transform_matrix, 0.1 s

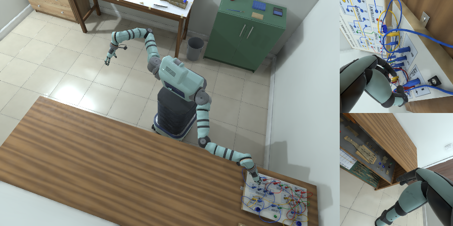R 244 -551 188, -1 -15 -99, 100 -1 -1, 81, tips 13 -10 103, 18 89 104, 3 90 105. L 339 838 79, -47 57 -67, -75 -66 -3, 14, tips 13 -21 90, 14 -59 92, 5 -37 58. Base. Camera 910 380 1384, -41 -21 -89, -57 82 7
right matrix: 0.009 1.000 -0.013 0.244 0.989 -0.011 -0.150 -0.551 -0.150 -0.012 -0.989 0.188; gripper: 0.081; thumb: 0.013 -0.010 0.103; index: 0.018 0.089 0.104; middle: 0.003 0.090 0.105
left matrix: 0.457 -0.753 -0.473 0.339 -0.492 -0.657 0.571 0.838 -0.741 -0.028 -0.671 0.079; gripper: 0.014; thumb: 0.013 -0.021 0.090; index: 0.014 -0.059 0.092; middle: 0.005 -0.037 0.058
base: 0.000 0.000 0.000

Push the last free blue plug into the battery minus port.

right matrix: 0.009 1.000 -0.014 0.244 0.989 -0.011 -0.148 -0.551 -0.148 -0.012 -0.989 0.187
left matrix: 0.456 -0.753 -0.475 0.355 -0.492 -0.658 0.570 0.818 -0.741 -0.027 -0.671 0.127; index: 0.014 -0.058 0.092; middle: 0.005 -0.037 0.061
